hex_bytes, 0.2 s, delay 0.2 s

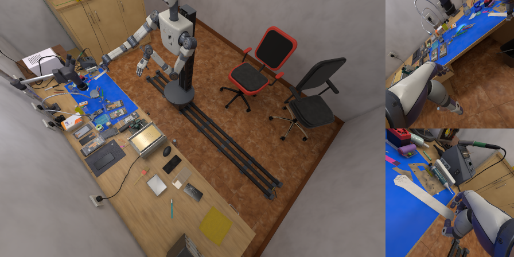R -853 1278 1242, -1 100 1, -86 -1 51, 18, tips 17 23 107, 17 71 108, 7 43 71, -10 41 61, -21 40 55. L -404 1116 1101, 0 100 0, 72 0 69, 96, tips 15 12 123, 21 -106 124, 4 -106 125, -13 -107 122, -28 -104 102. Base. Camera 1275, 7 91 41, 100 -7 0

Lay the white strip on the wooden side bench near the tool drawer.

8037FB802800800800E11800800800800800800800800800800800800800800800800800800800800800000800800800800800800800800800800800800800800800800800800
